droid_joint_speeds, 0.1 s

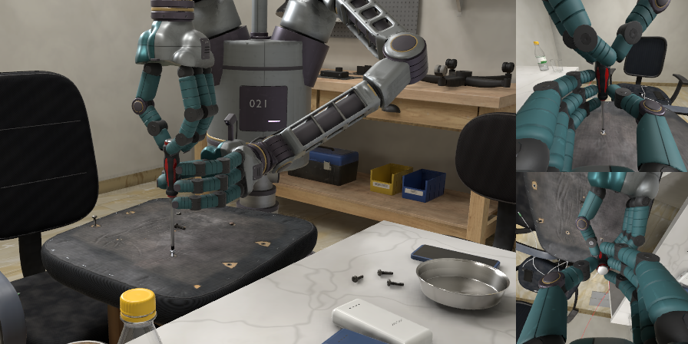R joints 13 55 18 74 -42 59 -40, 824 -242 215, 1 -1 -100, 47 88 0, 20, tips 0 -23 230, 37 8 232, 0 25 234, -37 17 234. L joints 32 103 41 89 119 43 -136, 827 -238 121, 75 -66 -1, -66 -75 0, 18, tips 0 26 232, 37 -26 234, 0 -21 235, -37 -14 235. Torso joints 176. Camera 2074 -178 461, -97 8 -25, 8 100 1

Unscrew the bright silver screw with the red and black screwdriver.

[0.25, 0.07, 0.40, -0.04, -0.31, 0.18, -1.78, 0.98, 0.000, 0.000, 0.000, 0.000, 0.000, 0.000, 0.000, 0.000, 0.000, 0.000, 0.000, 0.000, 0.00, -0.01, 0.00, 0.02, 0.02, 0.00, -0.01, 0.98, 0.000, 0.000, 0.000, 0.000, 0.000, 0.000, 0.000, 0.000, 0.000, 0.000, 0.000, 0.000, -0.002]
